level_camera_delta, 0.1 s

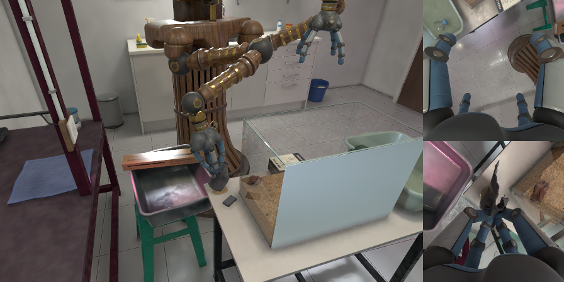R 9 643 833, 28 94 -17, 32 -26 -91, 1, tips 0 -12 179, 12 2 179, 0 9 180, -9 -2 182. L 476 280 1180, 0 100 0, -83 0 -56, 195, tips 0 110 179, 110 0 179, 0 -110 179, -110 0 179. Camera 1450, 0 52 85, 100 1 0

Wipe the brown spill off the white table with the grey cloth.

R499501503501503499499t500515491i478498486m500476484r526501483 L500500500500500500500
